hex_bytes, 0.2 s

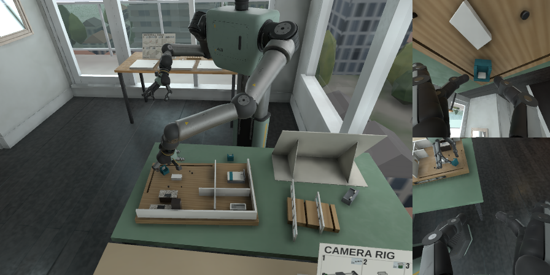R -293 648 1284, -16 70 -69, -98 0 22, 56, tips 0 -37 145, 23 98 133, 0 36 147, -23 100 132. L -228 795 857, -28 90 33, -74 1 -67, 46, tips 0 33 145, 23 -99 132, 0 -31 146, -23 -103 129. Base. Camera 868, -2 59 81, 100 3 0

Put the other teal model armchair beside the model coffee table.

8008008008008008008E28008008008008008008008008008008008007CF7D376D7FC8088319768008257FF8008008008007CE801800800800800800800
